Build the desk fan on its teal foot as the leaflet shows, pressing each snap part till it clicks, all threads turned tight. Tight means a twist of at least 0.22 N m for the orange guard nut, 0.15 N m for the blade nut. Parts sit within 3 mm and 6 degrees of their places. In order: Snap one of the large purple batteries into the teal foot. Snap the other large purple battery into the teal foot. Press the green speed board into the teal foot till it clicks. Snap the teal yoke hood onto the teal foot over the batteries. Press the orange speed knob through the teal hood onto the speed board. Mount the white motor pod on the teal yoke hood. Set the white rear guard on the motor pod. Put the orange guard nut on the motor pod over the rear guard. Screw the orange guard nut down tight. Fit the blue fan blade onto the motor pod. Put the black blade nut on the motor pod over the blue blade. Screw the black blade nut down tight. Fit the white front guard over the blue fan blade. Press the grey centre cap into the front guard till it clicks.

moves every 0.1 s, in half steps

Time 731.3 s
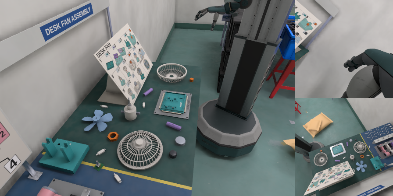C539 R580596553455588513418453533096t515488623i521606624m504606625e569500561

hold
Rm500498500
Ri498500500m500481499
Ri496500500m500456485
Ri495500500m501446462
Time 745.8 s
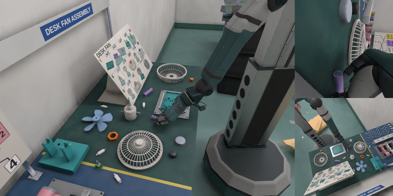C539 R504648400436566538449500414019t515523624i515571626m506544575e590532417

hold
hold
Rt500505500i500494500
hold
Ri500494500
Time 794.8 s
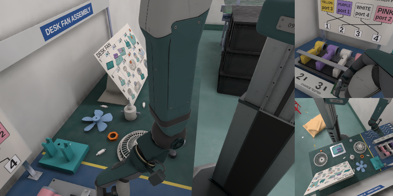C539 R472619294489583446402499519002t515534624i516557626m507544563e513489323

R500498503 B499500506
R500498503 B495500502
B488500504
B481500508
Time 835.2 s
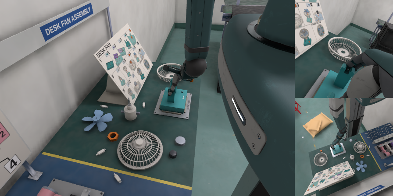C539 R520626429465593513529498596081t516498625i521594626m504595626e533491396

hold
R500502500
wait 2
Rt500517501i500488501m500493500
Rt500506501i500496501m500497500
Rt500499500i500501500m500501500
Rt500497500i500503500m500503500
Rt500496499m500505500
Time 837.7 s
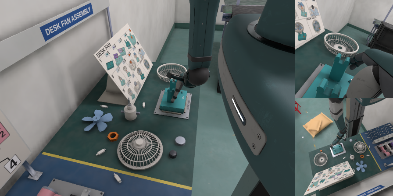C539 R524632428466593516532495595096t515482620i521612621m504612622e536498397

R501522502501502502500t500505503
R500522500t500506503i500494503m500495502
R500518500500500500500t500506502i500494502
R500516500t500513503i499491503m500496501
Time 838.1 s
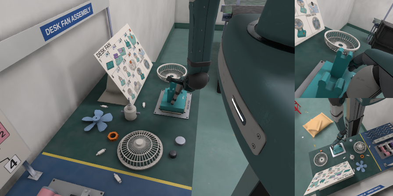C539 R524637428465592517532495595096t515489623i521604625m504606625e536503396

R502514499t500504501i500498500m500499500
R500514500t500497499i500502499
R500514500
R500518497t500495499i500504499
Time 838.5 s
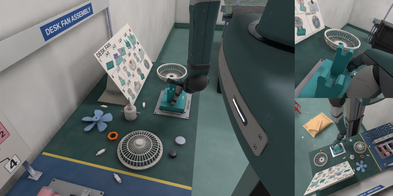C539 R525639428465592517532494594096t516491624i521601626m505604625e536505396

R499522498t499496499i500505498m499501501
R497522497i500504499
Rm498502501
R496510495t496497498m497503501
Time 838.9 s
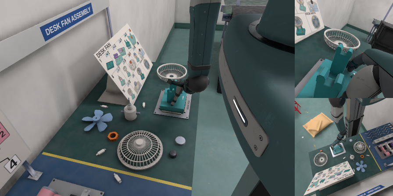C539 R525639428466592518532494594096t518489624i521605624m506604625e536506396

R496500495
R496500498m496502501
R497500500t499502501i500498501m498499501
Rt501513504i500492503m500495501
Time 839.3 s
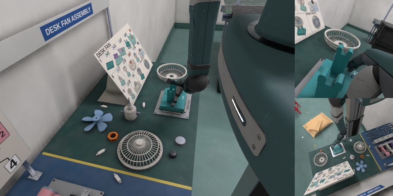C539 R525639428466592517532494595096t514488623i521604625m504606626e536505396

Rt501524505i500486504m500490501
R499498498t501522504i500487503
R507480497500502500500t500516503m500489500
R519458495500506500500t500508501i500495501m500494499
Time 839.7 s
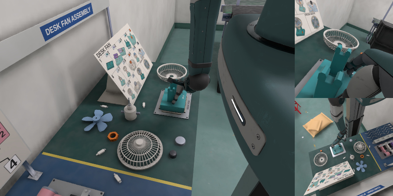C539 R526636427466592517533495594079t516501627i520595627m505595626e537503396

R527436496500506500500t499501500i501499500m500499499
R531428493500506500500
R525434493500506500500t500484497i500512497m500511500
R519446495500506500500
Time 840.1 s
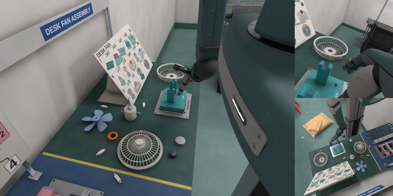C539 R532622426467592519538495592091t515495625i521601626m504601626e541490397

R513468497i500507498
R504488499
hold
hold
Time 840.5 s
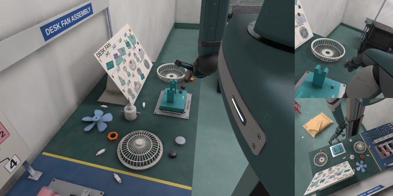C539 R533619426467592519539495592096t515489623i521605625m504605626e542485396

hold
Ri499501500m500494500
Ri497501500m500470495
Ri496501499m500447475
Rt500499500i496501499m501450459
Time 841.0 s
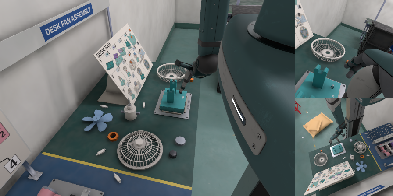C539 R533619426467592519539495592085t515489623i518605624m503571618e542485396

Rm503472458
hold
Ri499500500m500499490
Rm500500496
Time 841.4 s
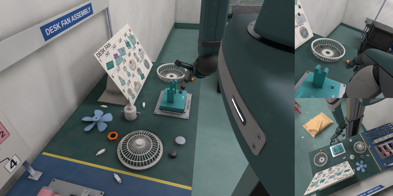C539 R533619426467592519539495592072t515488623i516606624m506544576e542485396

hold
hold
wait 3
R518510519500508503500t500516502i500482502
R538520541501516507500
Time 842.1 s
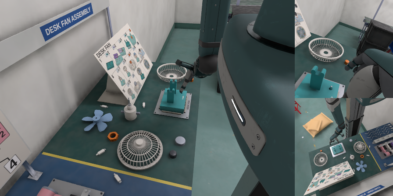C539 R535620429466592520542495591058t515496625i515595626m506544574e543486396

R552526558500522510500t500513500i500486500
R555532568500522510500t500509500i500489500
R550538578501518507500t500510500i500488500
R542538584502514506500t500513500i500489500
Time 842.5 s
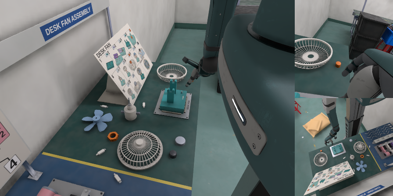C539 R544627442464590525554498584039t515508625i515581626m506544574e550494397

R535540588501510504500i500495500
R528542588501508504500t500500499i500496500
R522540588t500511498i501484497m500500498
R518538583501504502500t500503500i500498500m501500500
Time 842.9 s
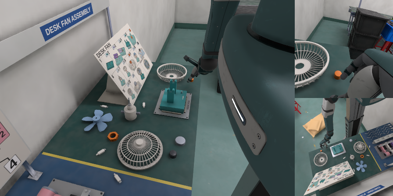C539 R550637464462588528559500580020t515520624i516567624m506544573e553507396

R516532567t500503500i500499500
R512522547t500498501i499507501m500500501
R507510525
hold
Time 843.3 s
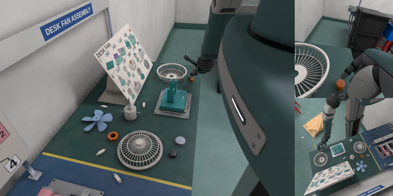C539 R551641473462588528560500580024t515520625i515573625m506544574e553517394

R503500500
hold
R503502503501502502500
R511508514
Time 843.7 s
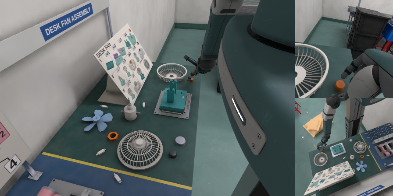C539 R552641474462588529561500579024t515519625i515574625m506544574e553518394

R519518523500502500500
R515526519500502500500
R506532508
R500522500
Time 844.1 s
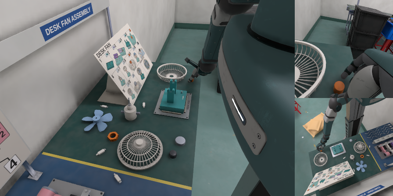C539 R554647477462588529562500579024t515519625i515574625m506544574e554527391

hold
hold
hold
Rt500508500i500494500
Rt500514500i500488500
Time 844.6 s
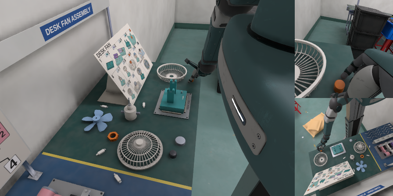C539 R554647477462588529562500579019t515524625i515571625m506543574e554528391

Rt500514500i501488500
Rt500503499i500493500
Rt501504498i501496498
Rt501511496i501490496m500500497
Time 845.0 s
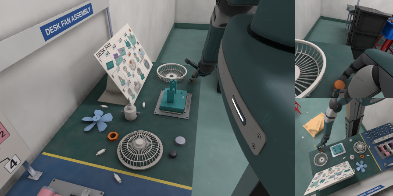C539 R554647477462588529562500579008t515530624i516563625m506544574e554528391

Rt501516495i502487495
Rm500500497
R502498499m500500497
R500486500t502514496i502487496m500500497
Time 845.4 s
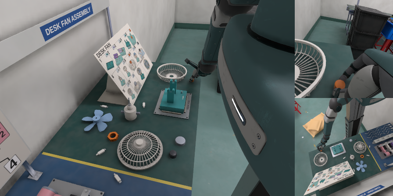C539 R554647477462588529562500579007t515532624i515563625m506544570e554527391

R501472502m500500497
R501462502
R500462500m500500497
R499476498
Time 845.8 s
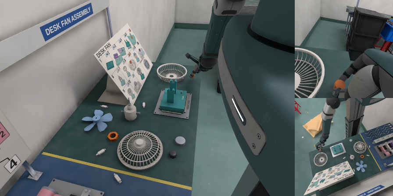C539 R554640477462588530562500579007t515532624i515563625m506544566e554519394

Rm500500497
hold
Rm500501498
R497498497
R488486479500498500500
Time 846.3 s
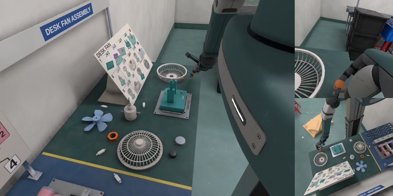C539 R554639476462588529562500579007t515532624i515563625m506545563e554517394

R476474455500496500500
R464472434500494500500
R457478419500494500500
R452486412500492500500
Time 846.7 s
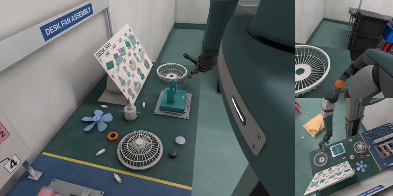C539 R548634463462588528559500581007t515532624i515563625m506545563e552505397

R450492409500492500500
R450496412498492501500
R452496418498490501500
R460498432500492500500
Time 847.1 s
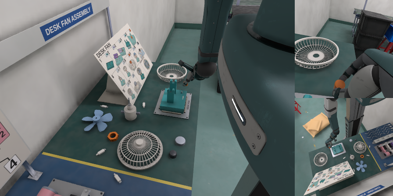C539 R538632444460588526554500584007t515532624i515563625m506545563e547500397

R470500450500494500500
R482500471
hold
hold
